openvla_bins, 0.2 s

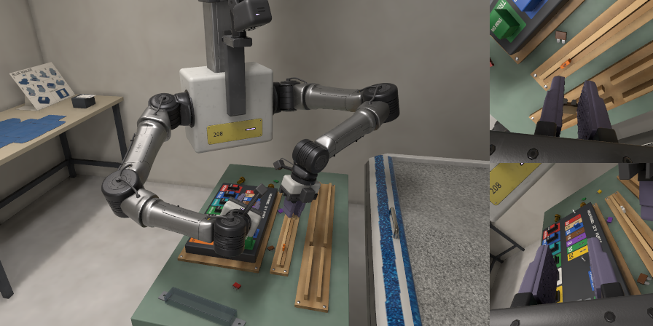R 9 113 988, 25 -30 92, 90 43 -11, 35. L 134 134 1034, -23 88 42, 89 1 46, 18. Base. Camera 705, -2 -90 -44

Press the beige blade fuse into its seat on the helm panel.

139 125 143 131 126 134 94 117 105 146 112 168 162 0 128 128 128
